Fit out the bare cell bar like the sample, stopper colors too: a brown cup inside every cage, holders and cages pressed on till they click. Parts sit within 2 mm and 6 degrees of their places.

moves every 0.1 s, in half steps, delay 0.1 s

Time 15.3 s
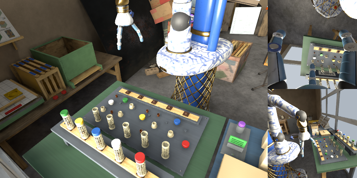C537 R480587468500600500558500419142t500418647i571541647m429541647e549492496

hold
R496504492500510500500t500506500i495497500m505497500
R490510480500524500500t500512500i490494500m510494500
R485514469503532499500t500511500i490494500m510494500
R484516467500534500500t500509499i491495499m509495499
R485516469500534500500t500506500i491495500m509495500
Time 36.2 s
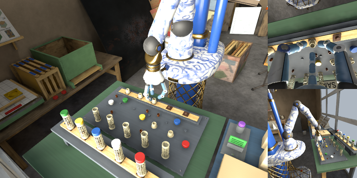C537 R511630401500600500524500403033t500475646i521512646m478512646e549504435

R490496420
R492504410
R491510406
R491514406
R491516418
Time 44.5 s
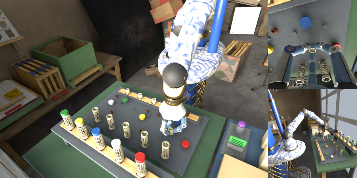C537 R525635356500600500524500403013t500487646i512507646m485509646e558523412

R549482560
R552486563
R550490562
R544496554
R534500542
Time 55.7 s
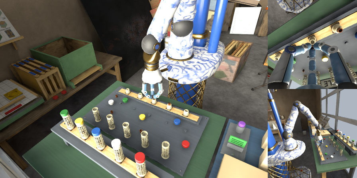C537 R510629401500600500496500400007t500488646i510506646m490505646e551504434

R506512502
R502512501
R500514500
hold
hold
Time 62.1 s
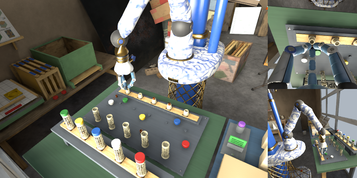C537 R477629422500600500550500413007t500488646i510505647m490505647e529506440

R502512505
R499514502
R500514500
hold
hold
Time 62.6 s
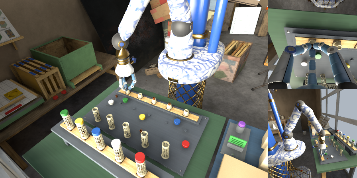C537 R478632423500600501549500413007t500488646i510505647m490505647e527507439

R500500500
hold
Rt500504498i495497497m505497497
R500498500t500501499i498499499m502499499
Rt500499500i501500500m499500500
R500498500t500499500i501501500m499501500
Rt500498500i502501500m498501500
Rt500498500i502501500m498501500
R500498500t500495500i505503500m495503500
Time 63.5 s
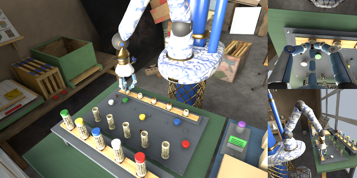C537 R478632423500600500550500413011t500486646i512506647m488506647e527507439

R500486500t500493500i507504500m493504500
R497474497500502500500
R484476486500508500500
R466486475500514500500
R451502476500520500500
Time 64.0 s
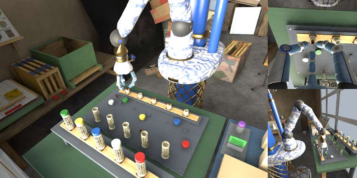C537 R475628421500600500546500411027t500479646i519510647m481510647e528506440

R443512486500522500500
R447520494500518500500
R460522499497514501500e473526480
R478514501497508501500
hold
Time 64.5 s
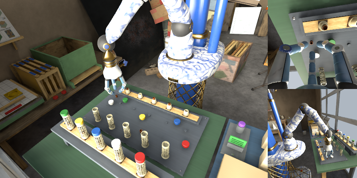C537 R463632418500600500531500405027t500479646i519511647m481511647e521513433

hold
hold
R502520501t500504500i495497499m505497499
R501540503
R499536502t500504500i495498500m505498500
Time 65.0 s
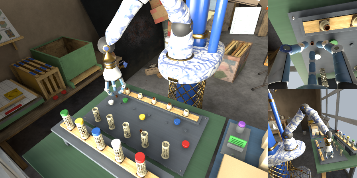C537 R463635419500600500531500405023t500481646i517509647m483509647e519515432

R500522500t500504500i496498500m504498500
R500510500t500504500i496498500m504498500
Rt500504500i496498500m504497500
Rt500504500i496498500m504498500
Rt500504500i496498500m504498500
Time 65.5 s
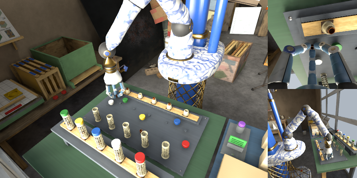C537 R463639419500600500531500405010t500487646i511506647m489506647e517517431

Rt500501500i498499499m502499499
R500498500t500504497i494496496m506496496
R500488500t500505497i493496495m508496495
R504474499m507496496
R526468492i494497497
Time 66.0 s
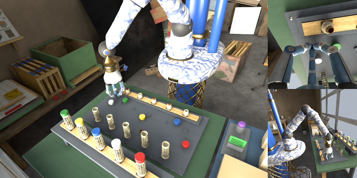C537 R463637419500600500531500405007t500488646i510505646m490505646e517517431

R550470486
R568472482
R578474479
R580478478
R580484478
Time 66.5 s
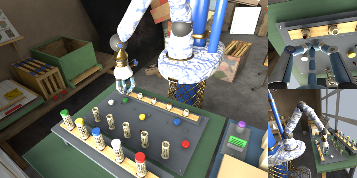C537 R479630414500600499531500405007t500488646i510506646m490505646e529509435

R571490481e547484504
R556496486
R531500492
hold
hold
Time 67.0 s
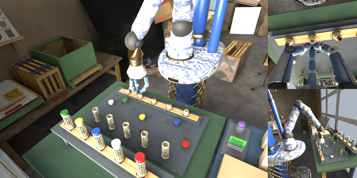C537 R493628410500600500531500405007t500488646i510506646m490505646e540504436

hold
R505504504
R509508510
R507510509
R505512504
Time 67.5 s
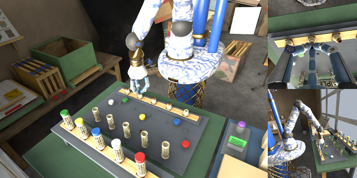C537 R494629412500600500531500405007t500488646i510506646m490505646e539504437

R502514501
R500514500
hold
hold
hold
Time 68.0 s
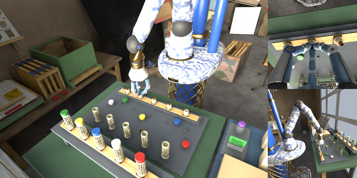C537 R494632412500600500531500405007t500488646i510506646m490505646e538505435

Rt500502499i497498499m503498499
R500498500t500500499i499500500m501500500
Rt500499500i501500500m499500500
Rt500498500i501501500m499501500
Rt500498500i502501499m498501499
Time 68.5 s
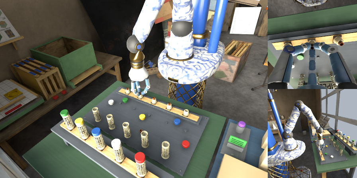C537 R495632412500600500531500405010t500486646i511506647m489506647e538505435

R500498500t500497500i503502500m498501500
R500486500t500493500i507504500m492505500
R499474496
R498472470502500501500i505503500
R498476440
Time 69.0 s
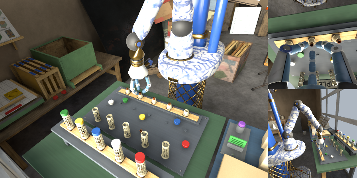C537 R494628411500600499531499405025t500479646i517510646m482510647e539504437

R499482419
R501486409
R500490404
R500494404e508534454
R501498403e507538451
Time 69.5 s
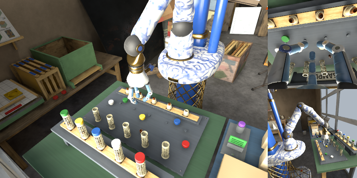C537 R494624388500600501531501405028t500478646i519511646m481511647e542509428

R500504404e500542451
R499512406e496548452
R500520411
R500532430
R499538455
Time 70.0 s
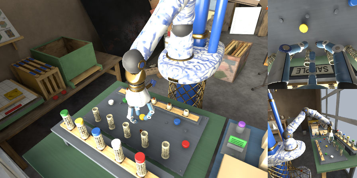C537 R494627363500600501531501405028t500478646i519511646m481511647e542522414

R499526478
hold
hold
R499500502
hold
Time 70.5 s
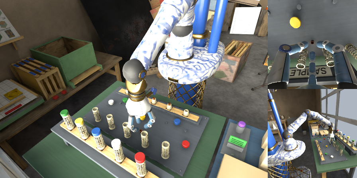C537 R494632359500600500531500405028t500478646i519511646m481511647e541528410

hold
hold
R499500502
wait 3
R500520500t500504500i496498500m505497500
R500540500
R500538500t500504500i496498500
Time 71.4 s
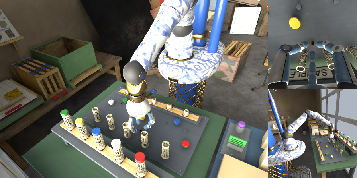C537 R494635359500600500531500405024t500480646i517510647m483510647e540528410

R502524501t500504500i496498500m505497500
Rt500504500i496498500m505497500
Rt500504500i496497500m505497500
Rt500504500i496497500m505497500
Rt500504500i496497500m505497500
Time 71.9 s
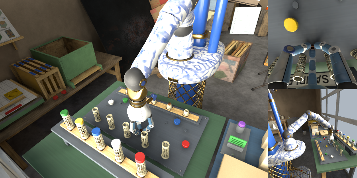C537 R494639359500600500531500405010t500486646i512507647m490506647e539531408

R500500500t500501500i498499499m502499499
R500498500t500503498i494497497m506497496
R500488500t500505497i492496495m508496495
R504474501
R532470511i493496496m507496496
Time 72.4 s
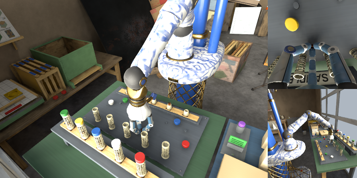C537 R494637359500600500531500405007t500488646i510506647m491505647e539530409

R564472523
R586476533e561450530
R595478536500500500500
R601482538
R603484539
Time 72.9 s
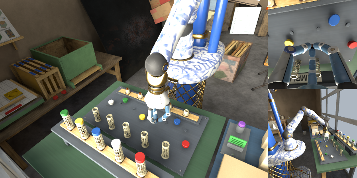C537 R514631366500600499531499405007t500488646i510506646m491505647e551519416

R601486538
R599488538
R586494533
R567498526
R538500513
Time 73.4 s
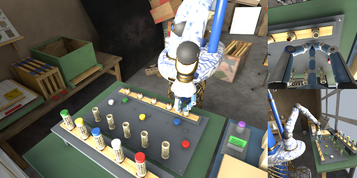C537 R540628376500600499531499405007t500488646i510506646m491505647e564509427

R513500505
hold
hold
R505504504
R510510508
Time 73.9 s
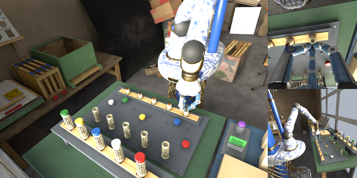C537 R543628377500600500531500405007t500488646i510506646m491505647e566508429

R508512507
R503512503e508506494
R499512502
R500514500
hold
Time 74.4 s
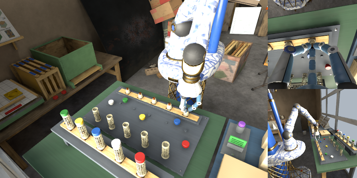C537 R544632378500600500531500405007t500488646i510506646m491505647e567509428

hold
R500500500
hold
Rt500504498i495497497m504497497
Rt500501499i498499499m502499499
R500498500t500499500i501500500m499500500
Rt500499500i501501500m499501500
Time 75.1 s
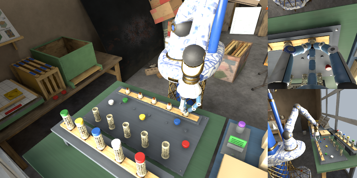C537 R544632378500600500531500405007t500487646i511506646m491505647e567510427

Rt500498500i502501500m498501500
Rt500498500i502501500m498501500
R500498500t500495500i505503500m494504500
R500486500t500489500i509505500m489507500
R497474497t500488500i511507500m487508500
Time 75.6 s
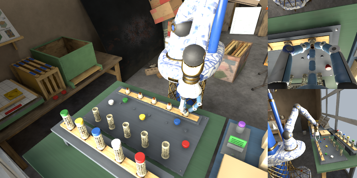C537 R544632378500600500531500405015t500484646i514507647m488507647e567509428

R482474474
R466480447m495503500
R455484429
R449484422
R448482420
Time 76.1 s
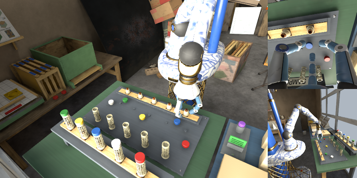C537 R538626368500600500531500405041t500472646i525514647m476514647e565512424

R448482420e481544453
R450484420
R451484419
R449484418
R452486421
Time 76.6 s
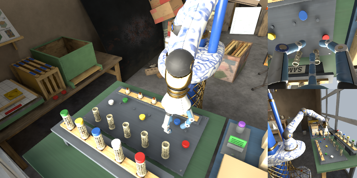C537 R524621347500600501531501405041t500472646i525514647m475514647e557524411

R463492438
R478496456
R491496478
R496498492
hold
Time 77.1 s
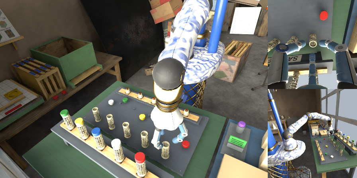C537 R516619332500600501531501405041t500472646i525514647m475514647e549537403

hold
R500520500t500502500i498499500m502499500
R502540501t500505500i496498500m504497500
R500538500m504497500
R500522500t500505500i496497500m504497500
